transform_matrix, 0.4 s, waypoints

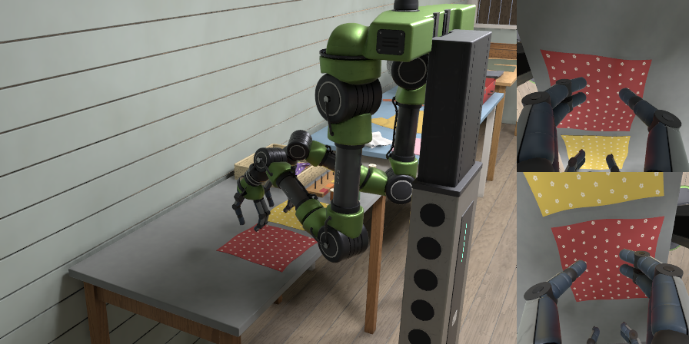R 436 -77 115, 1 -1 -100, -100 4 -1, 45, tips 0 -31 146, 12 31 147, -12 31 147. L 443 92 115, 1 0 -100, 100 -4 1, 45, tips 0 31 146, 12 -30 146, -12 -30 146. Base. Camera -458 1486 897, 50 -80 -35, -85 -53 -1
right matrix: -0.042 -0.999 0.012 0.436 -0.999 0.042 -0.006 -0.077 0.006 -0.012 -1.000 0.115; gripper: 0.045; thumb: 0.000 -0.031 0.146; index: 0.012 0.031 0.147; middle: -0.012 0.031 0.147
left matrix: 0.042 0.999 0.015 0.443 0.999 -0.042 -0.002 0.092 -0.001 0.015 -1.000 0.115; gripper: 0.045; thumb: 0.000 0.031 0.146; index: 0.012 -0.030 0.146; middle: -0.012 -0.030 0.146
base: 0.000 0.000 0.000

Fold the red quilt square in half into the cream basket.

right matrix: -0.044 -0.999 -0.001 0.427 -0.999 0.044 -0.002 -0.083 0.002 0.001 -1.000 0.054; thumb: 0.000 -0.032 0.146
left matrix: 0.042 0.999 0.007 0.433 0.999 -0.042 0.001 0.086 0.001 0.007 -1.000 0.054; thumb: 0.000 0.032 0.145; index: 0.012 -0.031 0.146; middle: -0.012 -0.031 0.146
